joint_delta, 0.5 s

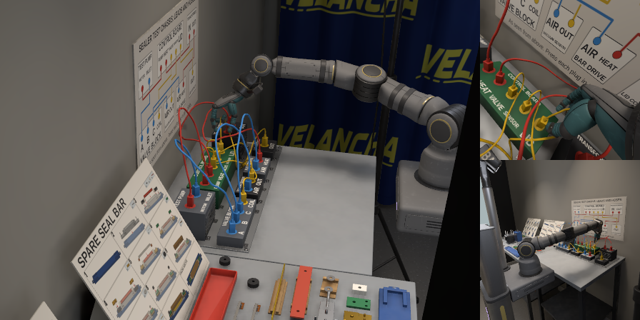R joints 36 76 78 42 -54 57 -5, 692 -45 134, -5 25 -97, 98 18 0, 15, tips 13 20 104, 13 59 105, 5 37 64. Torso joints 575. Base. Camera 313 1800 969, 16 -88 -44, -98 -19 3

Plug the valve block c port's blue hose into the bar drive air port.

R645418554687504512566499t500500500i500500500m500500499 B500500500
